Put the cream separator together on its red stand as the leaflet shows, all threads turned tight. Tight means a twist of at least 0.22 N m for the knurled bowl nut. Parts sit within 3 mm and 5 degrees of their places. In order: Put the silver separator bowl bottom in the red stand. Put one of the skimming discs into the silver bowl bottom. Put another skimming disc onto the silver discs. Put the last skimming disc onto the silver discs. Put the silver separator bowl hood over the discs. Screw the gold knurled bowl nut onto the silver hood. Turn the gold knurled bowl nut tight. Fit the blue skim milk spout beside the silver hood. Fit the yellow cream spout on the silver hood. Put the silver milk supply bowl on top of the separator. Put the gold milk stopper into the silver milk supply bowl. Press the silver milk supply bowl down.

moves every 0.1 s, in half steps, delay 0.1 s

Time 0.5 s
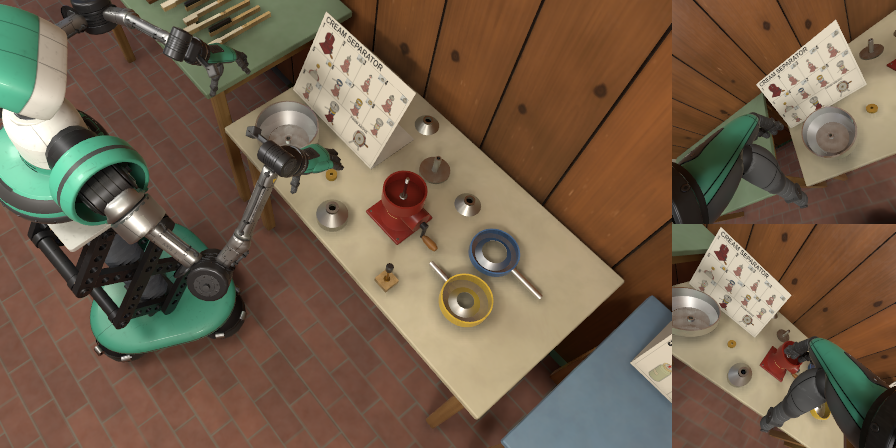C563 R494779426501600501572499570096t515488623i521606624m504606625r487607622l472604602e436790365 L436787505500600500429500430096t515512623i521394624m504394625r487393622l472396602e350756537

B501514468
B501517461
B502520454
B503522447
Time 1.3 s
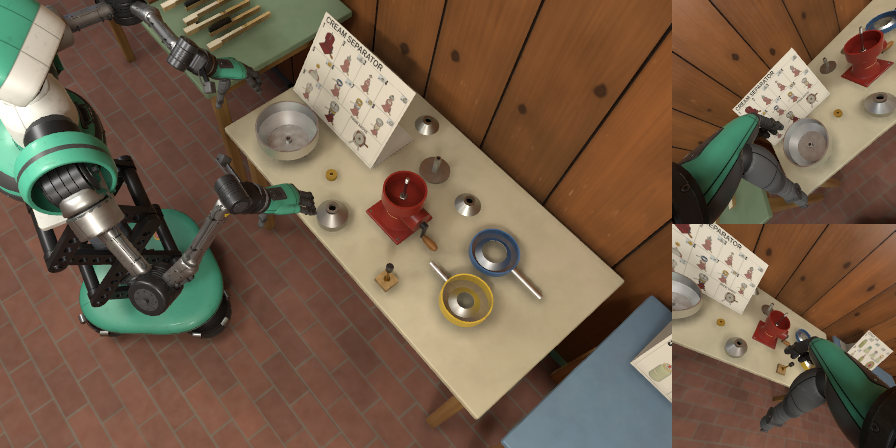C563 R477779397501600500589499546096t515488623i521606624m504606625r487607622l472604602e407790356 L444787490500600500412500453096t515512623i521394624m504394625r487393622l472396602e369756545

B504533423
B505534420
B505534418
R502500501 L502500501 B505535417
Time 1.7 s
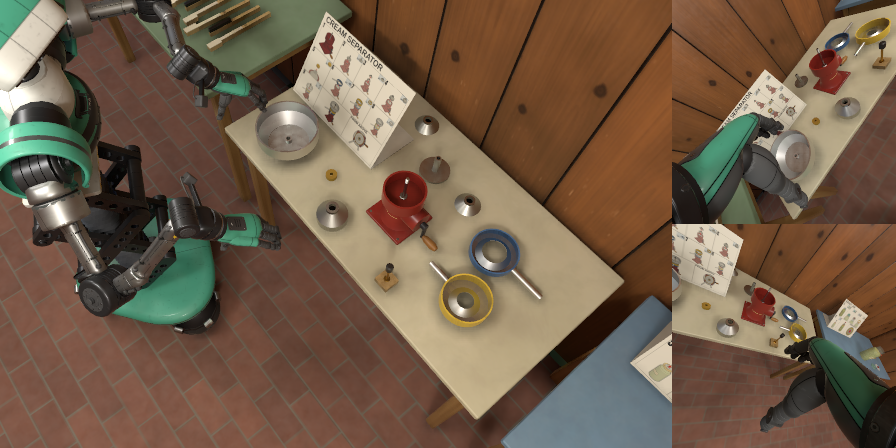C563 R460779381501600500596499527096t515488623i521606624m504606625r487607622l472604602e380790355 L446787479500600500404500472096t515512623i521394624m504394625r487393622l472396602e386756547

B505535417
B505535417
B504534418
B504533420
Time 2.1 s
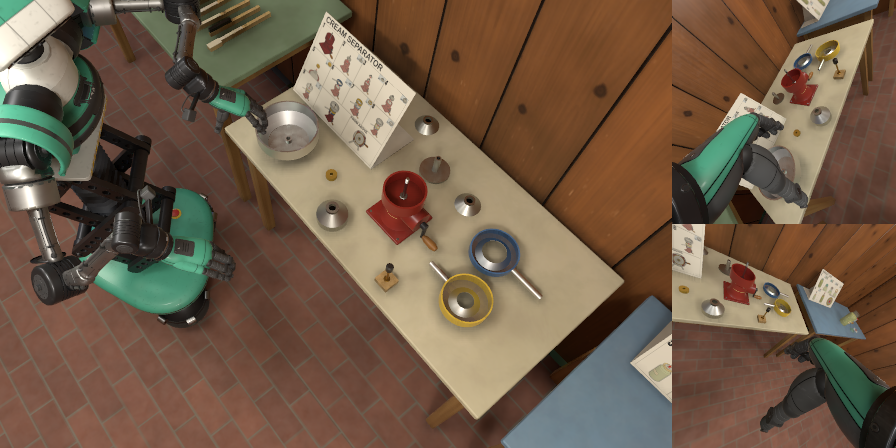C563 R432779365501600500600499499096t515488623i521606624m504606625r487607622l472604602e351790361 L446787463499600500400499500096t515512623i521394624m504394625r487393622l472396602e406756546

B504532424
B504531428
B504529432
B504526437
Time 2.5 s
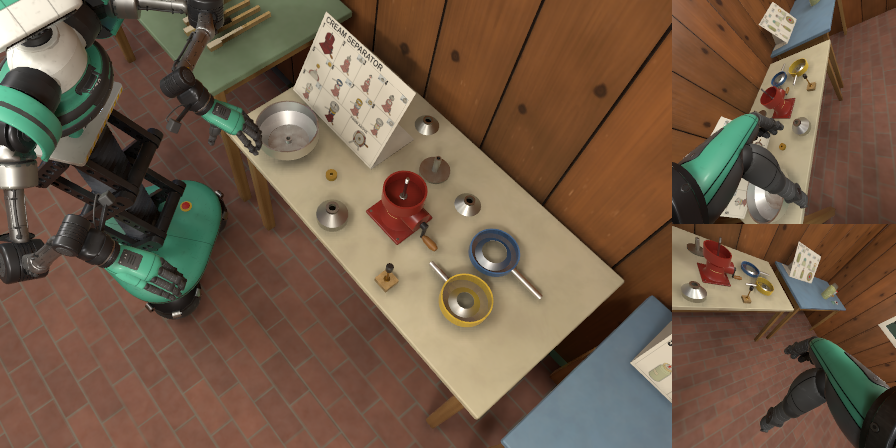C563 R407779358501600500597499477096t515488623i521606624m504606625r487607622l472604602e327790373 L443787450500600500403500523096t515512623i521394624m504394625r487393622l472396602e422756540

B503524443
B502521449
B502519455
B502516463
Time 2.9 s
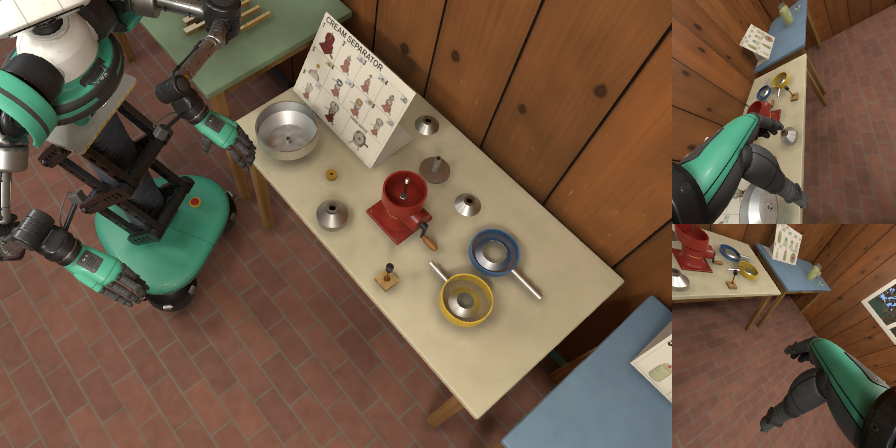C563 R388779357501600499592499461096t515488623i521606624m504606625r487607622l472604602e311790385 L439787441500600500408499539096t515512623i521394624m504394625r487393622l472396602e434756533

B501512471
B500509479
B500506486
hold
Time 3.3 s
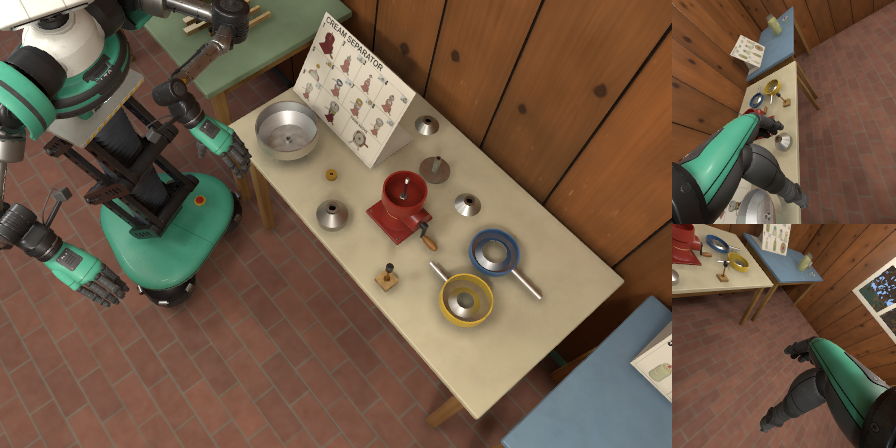C563 R379779357501600499588499453096t515488623i521606624m504606625r487607622l472604602e303790393 L437787438500600500411499546096t515512623i521394624m504394625r487393622l472396602e440756529

hold
hold
hold
hold
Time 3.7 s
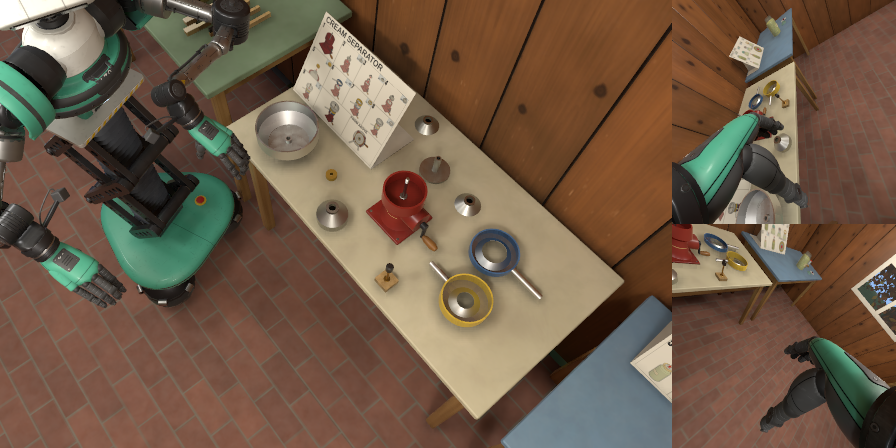C563 R378779357501600499588499453096t515488623i521606624m504606625r487607622l472604602e303790394 L436787437500600500411499547096t515512623i521394624m504394625r487393622l472396602e440756528

hold
L508498523t500495501i500505501m500506500r500506500l500504502
L517498549t500489501i500511501m500511500r500511500l500508504
L528496576t500489501i500512501m500512500r500512500l500507504
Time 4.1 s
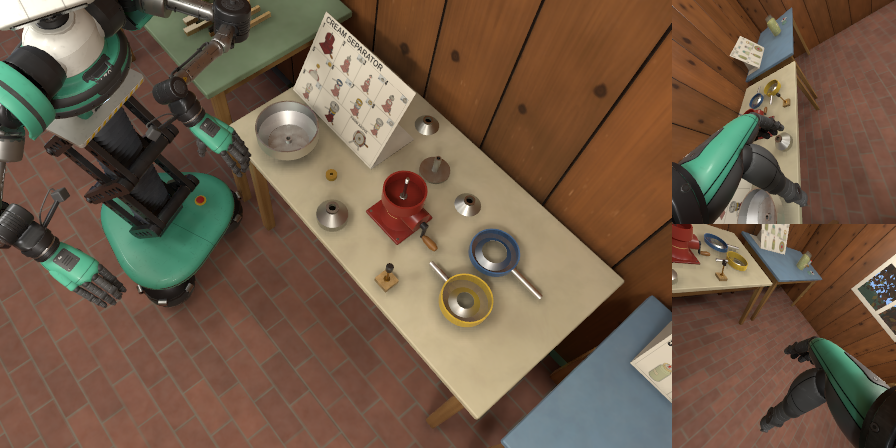C563 R378779357501600500588499453096t515488623i521606624m504606625r487607622l472604602e303790394 L437787440500600500411500546096t515509624i521398625m504397625r488397622l472398604e441756530

L534494595t500488500i500512500m500512500r500512500l500505502
L537494604t500488500i500511500m500512500r500512500l501506503e507498608
L536494606t500488500i500511500m500512500r500512500l501507503e499492612
L537494604503502500500t500488500i500511500m500512500r500512500l500511502e490492615
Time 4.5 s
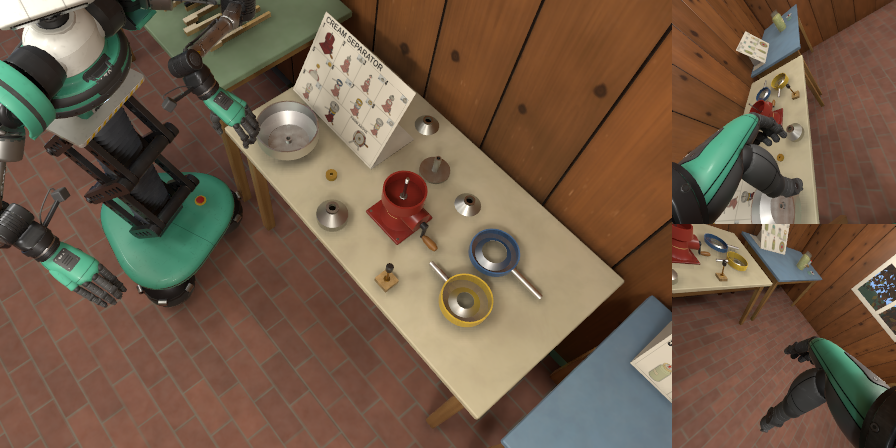C563 R379779357501600499588499453096t515488623i521606624m504606625r487607622l472604602e303790394 L444785461500600500411500546064t515493624i521414626m504414625r488413622l472407608e443757550

L537496604i500503500m500501500r500505500l500511501e478492614
L537496604t500501500i500501500m500501500l500501500e467488616
L537496604t500498500i500503500m500503500r500502500l500501500
L540496604t500491499i500507499m500505499l500505500
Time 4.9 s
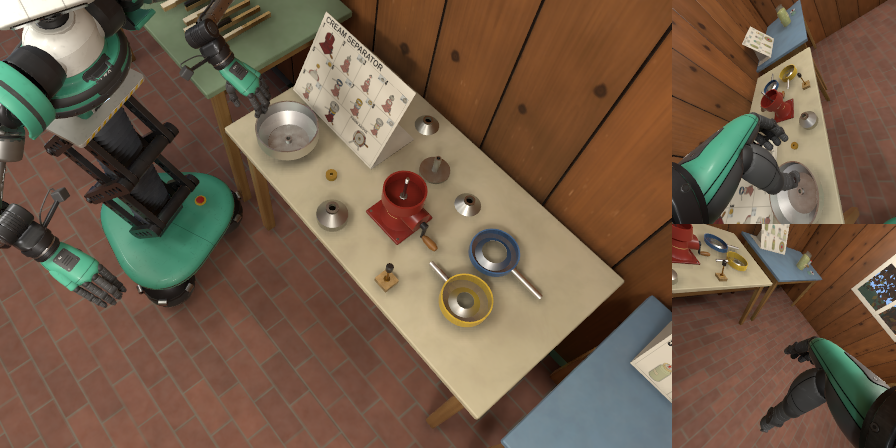C563 R378779357501600500588499453096t515488623i521606624m504606625r487607622l472604602e303790394 L451785484500600501412500547051t515486625i521420626m504419625r488421622l472415609e438755575

L540496604t500499500i500502500m500502500l500501500
L540496604501500498500t500496500i500503500m500502500l500503500
L541498602t500503500i500498500m500500501
L541498602i500499500
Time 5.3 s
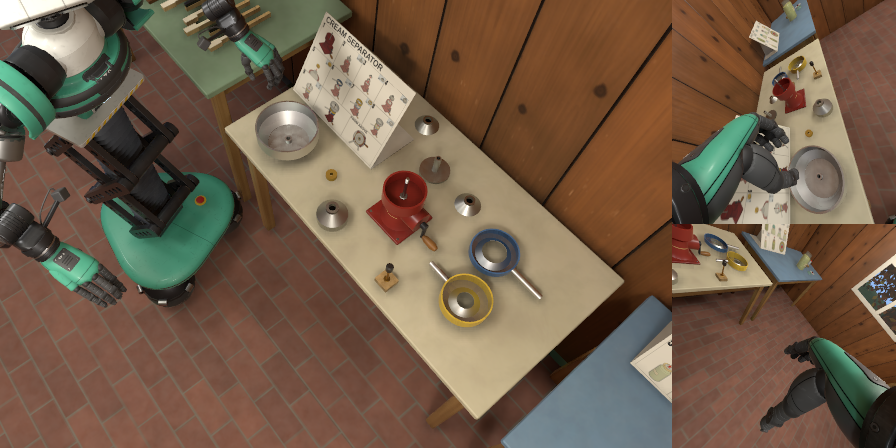C563 R379779357501600500588499453096t515488623i521606624m504606625r487607622l472604602e303790394 L458784503501600501412500547042t515481624i521425625m504423625r488423622l472418610e424750598

L541498602502500501500
L544498602
L544500602e427474541
L544502602501500498500e434482532
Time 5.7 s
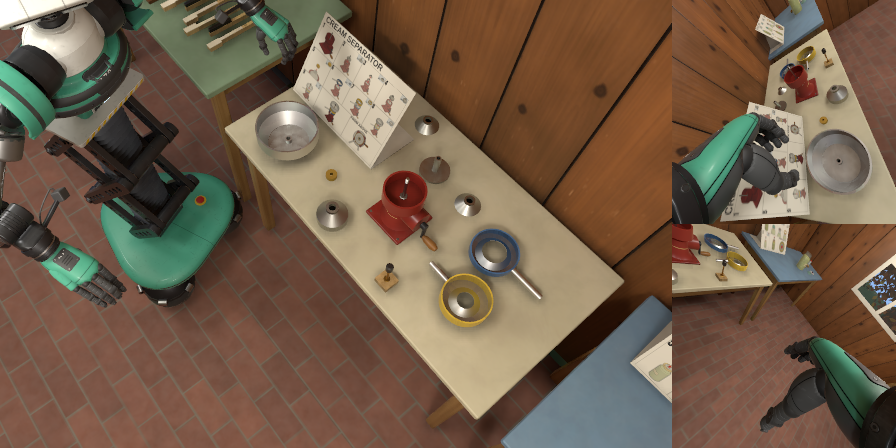C563 R378779357501600500588499453096t515488623i521606624m504606625r487607622l472604602e303790394 L468784529500600502412500548044t515483624i521424625m504423626r488423622l473421610e406743612

L545502603
L546502601
L546502601
L546504598503502500500
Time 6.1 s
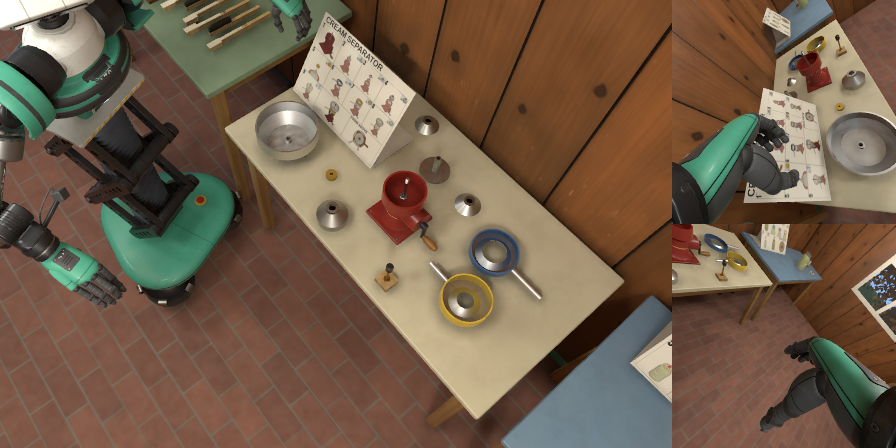C563 R378779357501600499588499453096t515488623i521606624m504606625r487607622l472604602e303790394 L477784551501600502412500548045t515483624i521424625m504423626r488423622l473421610e393739617

L546504598
L547504599
L547504599
L549506598e511514498
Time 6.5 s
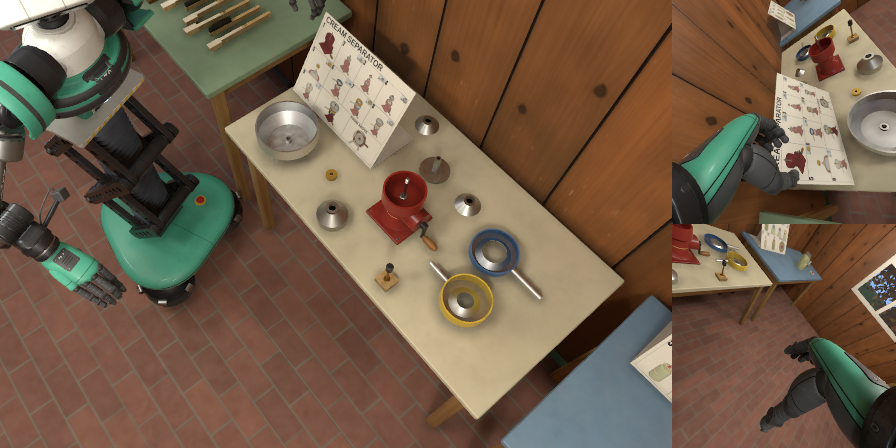C563 R378779357501600499588499453096t515488623i521606624m504606625r487607622l472604602e303790394 L486785573501600502413500549045t515483624i521424625m504423626r488423622l473421610e389738618

L549506598
L551506597501500498500
L550506596
L550508596
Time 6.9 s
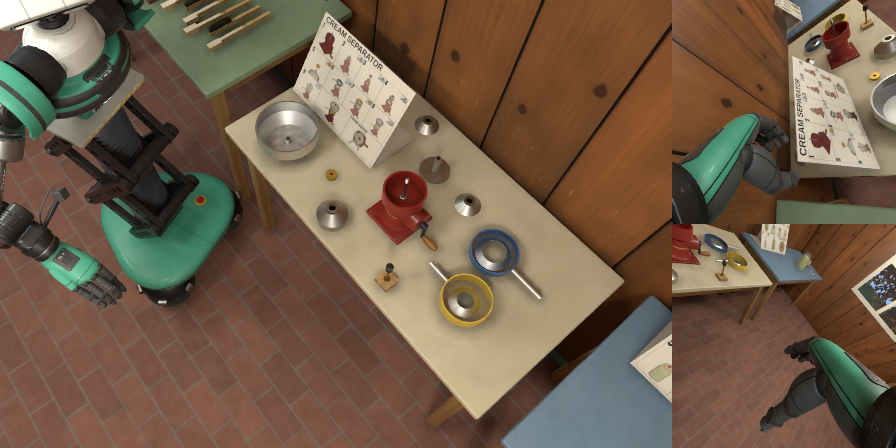C563 R378779357501600499588499453096t515488623i521606624m504606625r487607622l472604602e303790394 L495786592501600502413500549045t515483624i521424625m504423626r488423622l473421610e393740617

L546508594
L539506576503500500500
L529502557
L515500530
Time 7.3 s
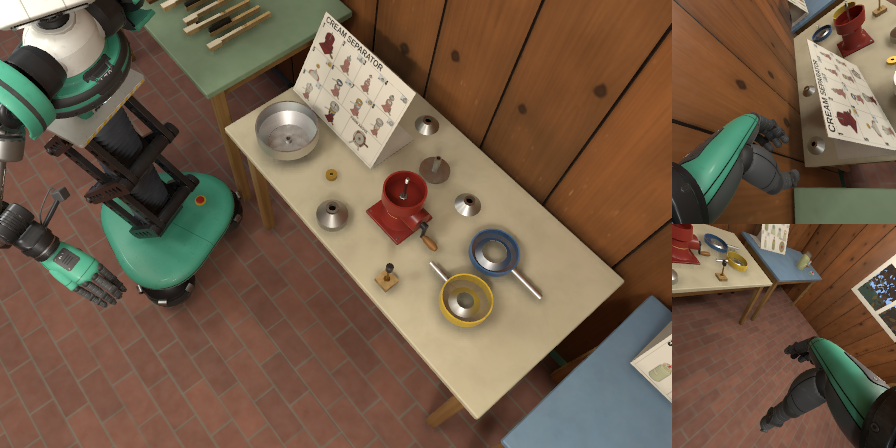C563 R379779357501600499588499453096t515488623i521606624m504606625r487607622l472604602e303790394 L505788613501600503413500549045t515483624i521424625m504423626r488423622l473421610e402743614

L504498508501500498500
L500498500
hold
hold
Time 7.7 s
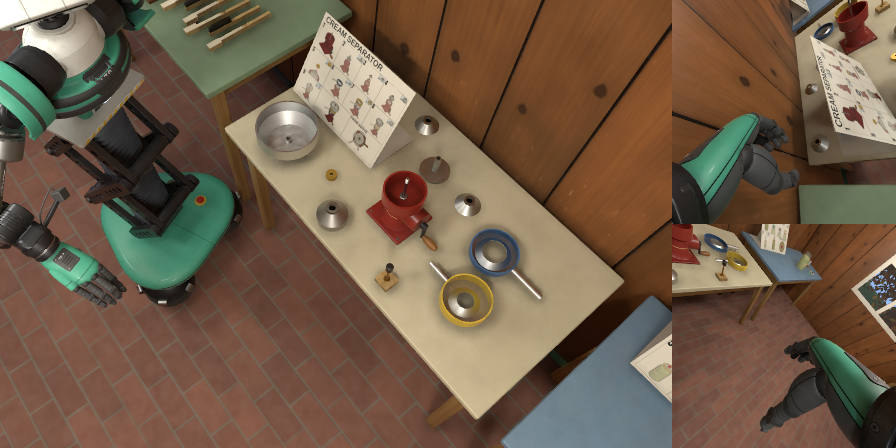C563 R378779357501600499588499453096t515488623i521606624m504606625r487607622l472604602e303790394 L507788615502600503413500549045t515483624i521424625m504423626r488423622l473421610e405744613

hold
R500502500 L500504500
R500512500e497510500 L500512500e500508500
R500524500e498522499 L500524500e501520498
R501536498e501536496 L500536500e501532498
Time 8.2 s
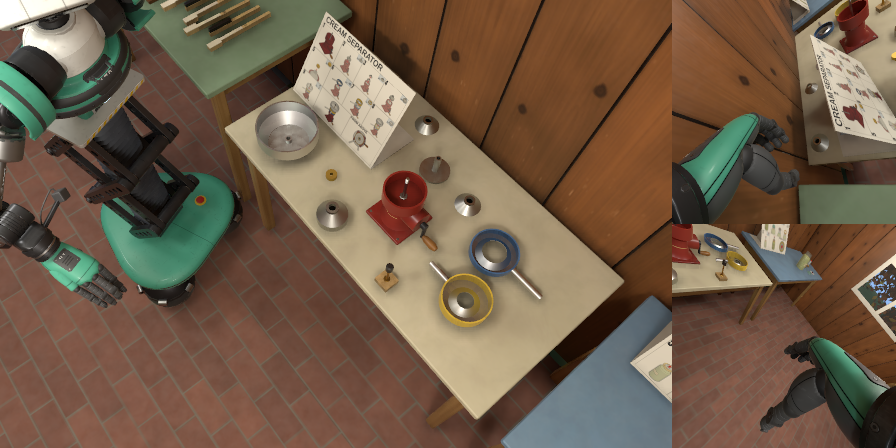C563 R378780357501600499588499453096t515488623i521606624m504606625r487607622l472604602e302791394 L507789615502600503413500549045t515483624i521424625m504423626r488423622l473421610e405744613

R503544500e502544497 L501544498e501536498
R503554500502500501500e502550501 L501554498e501538498
R500550500e502548501 L500550500500500500500e501536498
R498544499e501546498 L499544502e501534498
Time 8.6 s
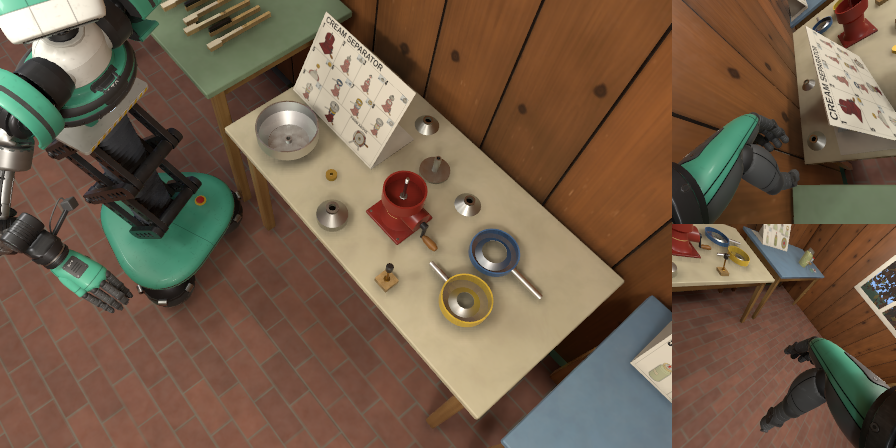C563 R379790357500600500588500453096t515488623i521606624m504606625r487607622l472604602e302800394 L507799615502600504413500549045t515483624i521424625m504423626r488423622l473421610e405752612

R500544500e502546497 L500544500e502536497
R500544500e504548498 L500544500e502538497
R500544500e504548498 L500544500502500501500e502538497
R500542500e505546496 L500542500e502536497
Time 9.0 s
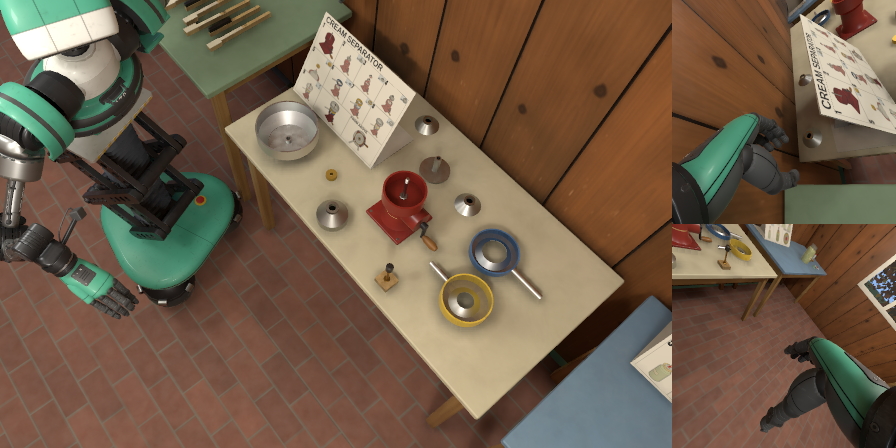C563 R379800357500600500588500453096t515488623i521606624m504606625r487607622l472604602e303811394 L507809615502600504413500549045t515483624i521424625m504423626r488423622l473421610e405760612

R500538500e506544495 L500538500e502536497
R500538500499500502500e506544495 L499538502e502536497
R500540500e506544495 L500540500e502536497
R500540500e506546495 L500540500e501538496
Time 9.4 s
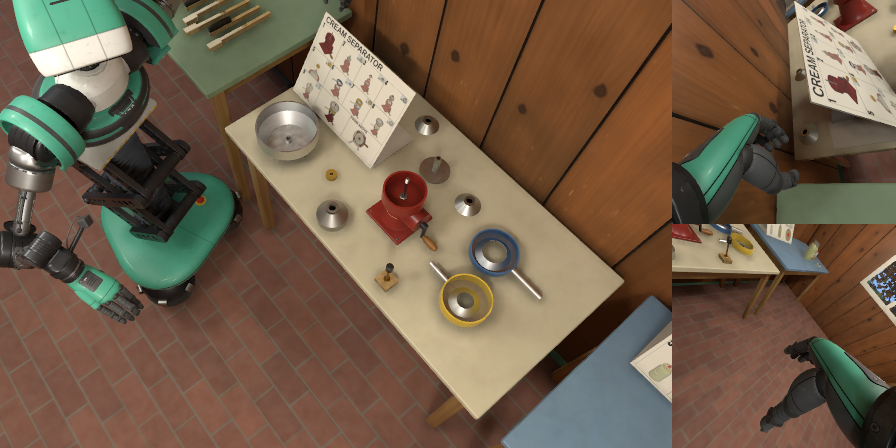C563 R379809357500600500588500453096t515488623i521606624m504606625r487607622l472604602e304821393 L507818615501600504413499549045t515483624i521424625m504423626r488423622l473421610e406768611

R500538500e506548495 L500538500e501538496
R500540500e508548496 L500540500e501540496
R498538499e508546496 L499538502e501538496
R497536500e506546495 L497536500e501538496
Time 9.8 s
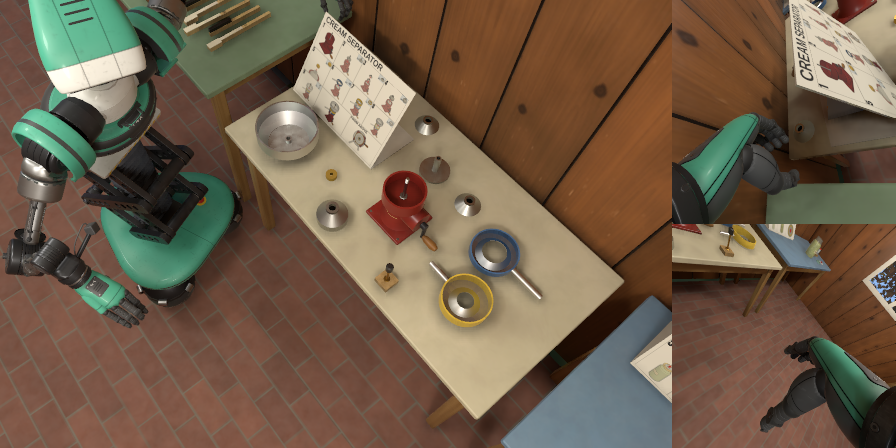C563 R379817357500600500588500453096t515488623i521606624m504606625r487607622l472604602e305831392 L507826615501600504413499549045t515483624i521424625m504423626r488423622l473421610e406776611

R499530502e509544491 L497530500498500499500e499538494
R499522502501500498500e510538485 L500522500e499538494
Re505522489 L499508502e500524497
R499500502
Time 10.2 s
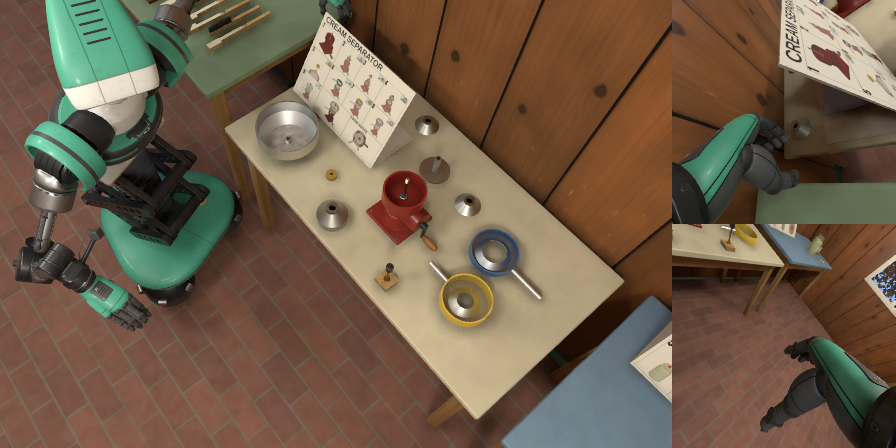C563 R379825357500600500588500453096t515488623i521606624m504606625r487607622l472604602e307841390 L507833615502600504413500549045t515483624i521424625m504423626r488423622l473421610e405784610

R497496500498500499500
R497502500
hold
L501502498500500500500
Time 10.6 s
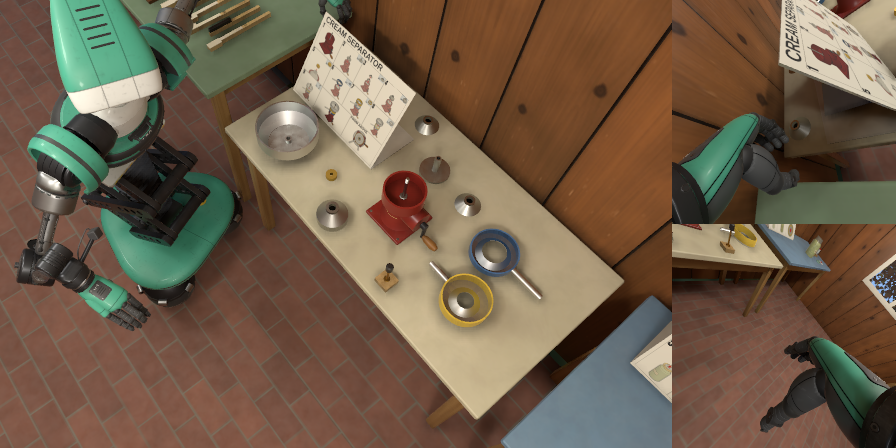C563 R378825357501600499588498453096t515488623i521606624m504606625r487607622l472604602e308842390 L506833615502600504413500549045t515483624i521424625m504423626r488423622l473421610e405785610

L508510499
L517524500
L527538500499502502500
L534544500
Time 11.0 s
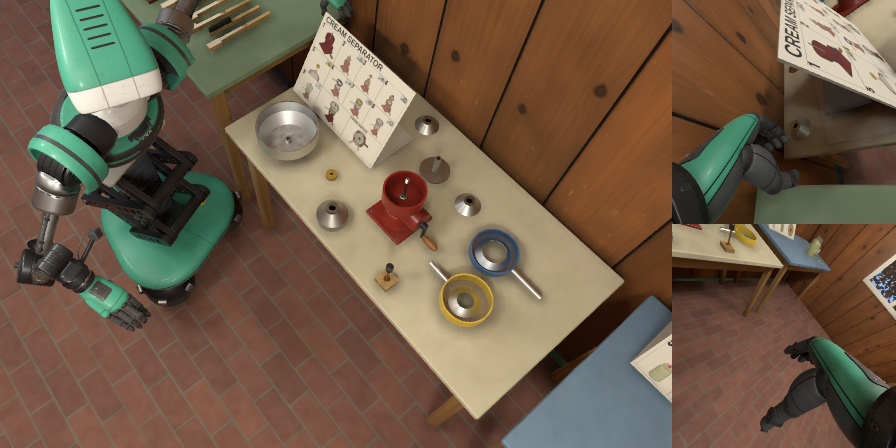C563 R378825357501600499588499453096t515488623i521606624m504606625r487607622l472604602e307842390 L508836615502600503413500549045t515483624i521424625m504423626r488423622l473421610e407786609

L537546496
L537546496498500499500
L536544494
R500500500 L536544486499502502500
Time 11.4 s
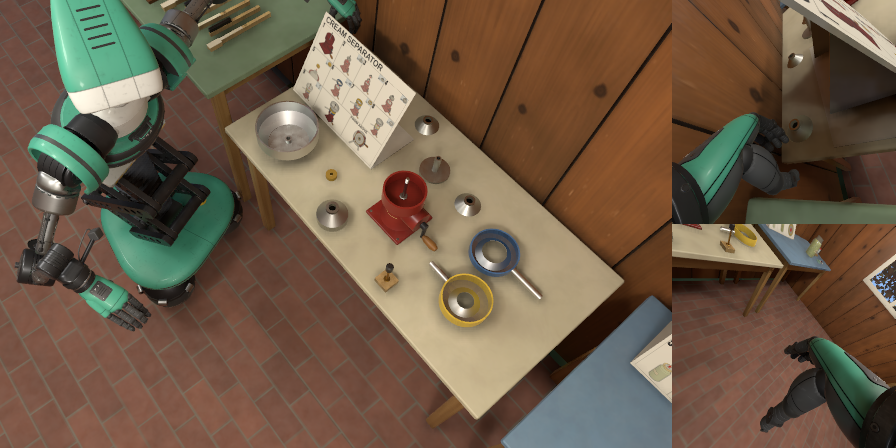C563 R378825357501600499588499453096t515488623i521606624m504606625r487607622l472604602e308842390 L516846615501600502413500550045t515483624i521424625m504423626r488423622l473421610e416792606

L535542481
L534538475500502500500
L536530469
L538524463500500500500
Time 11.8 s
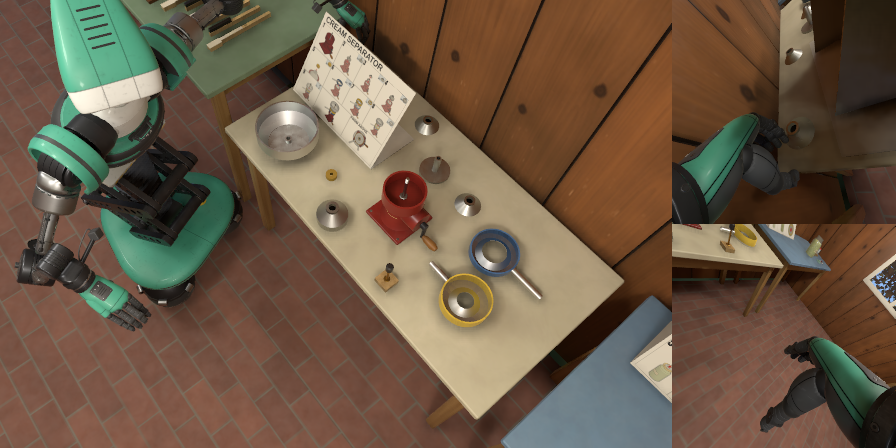C563 R379825357501600499588499453096t515488623i521606624m504606625r487607622l472604602e308842390 L524855611500600501414500551045t515483624i521424625m504423626r488423622l473421610e426799601

L536516462497500500500
L533510464
L527506468500502500500
L523502474
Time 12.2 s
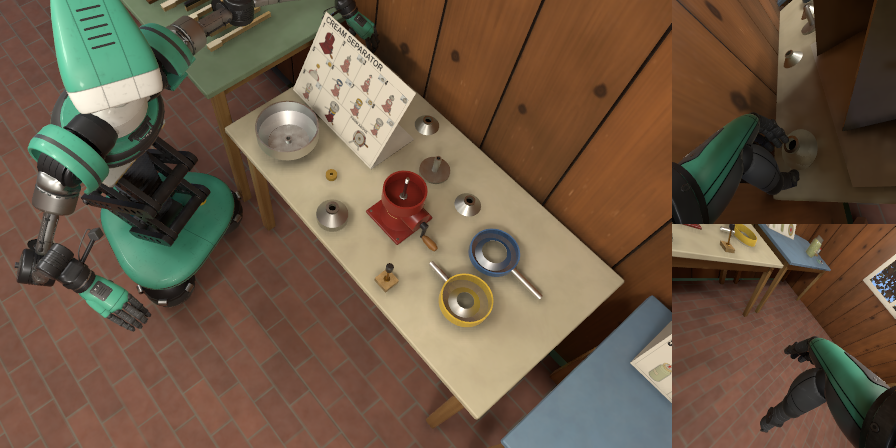C563 R379825357501600499588499453096t515488623i521606624m504606625r487607622l472604602e308842390 L532859604500600500414500551045t515483624i521424625m504423626r488423622l473421610e434804595

L515500482
hold
hold
hold
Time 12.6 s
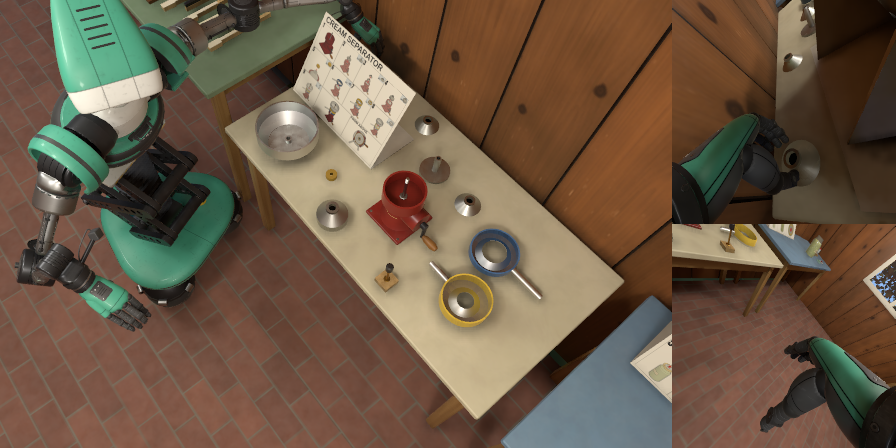C563 R379825357501600499588499453096t515488623i521606624m504606625r487607622l472604602e308842390 L535859600500600500415500552045t515483624i521424625m504423626r488423622l473421610e437805591

hold
hold
L503510502
L504522505t500497500i500503500m500504499r500503500l500501500
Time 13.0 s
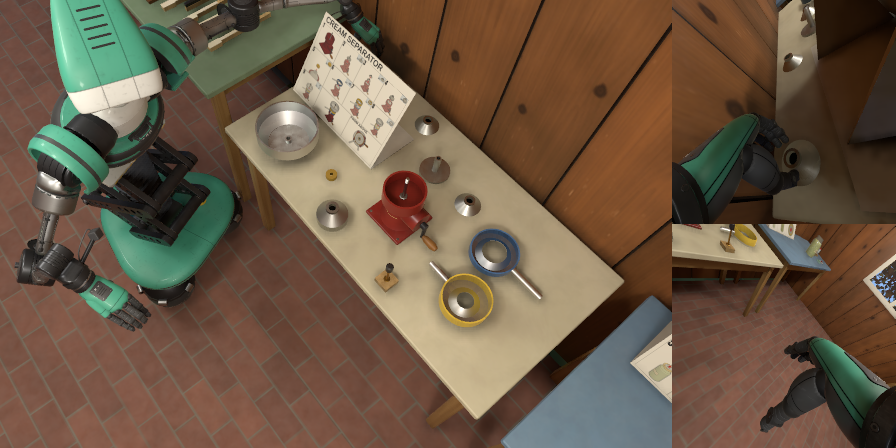C563 R378825357501600499588499453096t515488623i521606624m504606625r487607622l472604602e307842390 L535859600500600500415500552045t515483624i521424625m504423626r488423622l473421610e437805591

L502526501t500492500i500509500m500509499r500509500l500507500
L500522500t500488500i500512500m500513500r500512500l500510500
L499512502t500489500i500511500m500511500r500511500l500510500
L500504500t500501500i500501500m500505500r500505500l500504500
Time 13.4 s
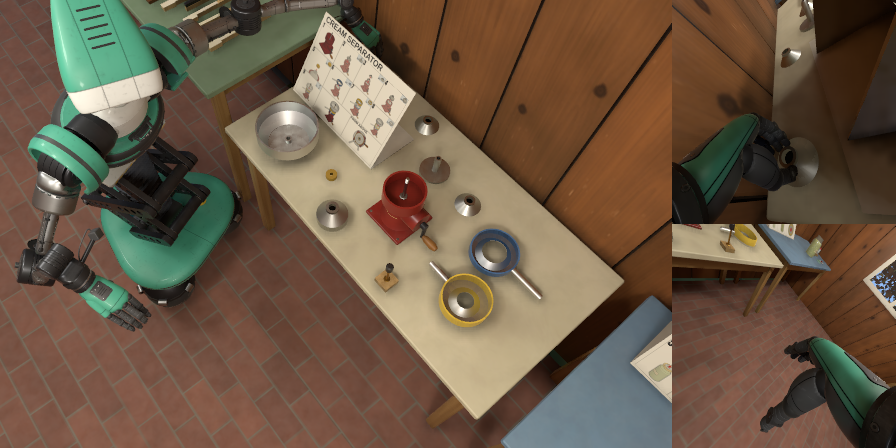C563 R379825357501600499588499453096t515488623i521606624m504606625r487607622l472604602e308842390 L536864600500600500415500552029t515476625i521432626m504433626r488433622l472429610e439807589

Lt500496499i500503499m500501499r500504500l500506500
Lt501488497i500506498m500501498
Lt501481495i499509497m500503498
hold
